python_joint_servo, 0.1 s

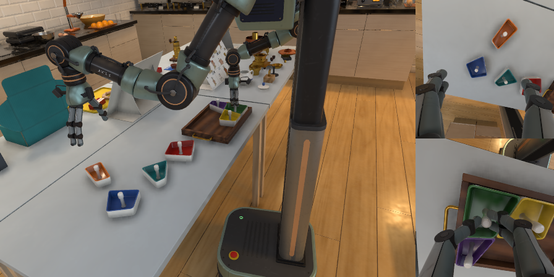R joints -36 29 107 26 -70 -86, 208 -359 72, -3 2 -100, -7 100 2, 9, tips 0 -14 145, 12 11 146, -12 14 146. L joints 26 12 87 12 -114 89, 537 312 285, 0 0 -100, 0 -100 0, 126, tips 0 75 145, 12 -74 147, -12 -74 147. Torso joints 890. Base. Camera -22 939 686, 25 -81 -53, -97 -25 -7
right.servo_j([-0.629, 0.505, 1.865, 0.455, -1.227, -1.502])
right.gripper.move(0.009)
right.move_thumb(0.000, -0.014, 0.145)
right.move_index(0.012, 0.011, 0.146)
right.move_middle(-0.012, 0.014, 0.146)
left.servo_j([0.456, 0.205, 1.526, 0.202, -1.984, 1.561])
left.gripper.move(0.126)
left.move_thumb(0.000, 0.075, 0.145)
left.move_index(0.012, -0.074, 0.147)
left.move_middle(-0.012, -0.074, 0.147)
torso.move(0.890)
base.move(0.000, 0.000, 0.000)

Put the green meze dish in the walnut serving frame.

right.servo_j([-0.631, 0.510, 1.869, 0.459, -1.229, -1.498])
right.gripper.move(0.014)
right.move_thumb(0.000, -0.017, 0.145)
right.move_index(0.012, 0.015, 0.146)
right.move_middle(-0.012, 0.017, 0.146)
base.move(0.000, 0.000, -0.001)
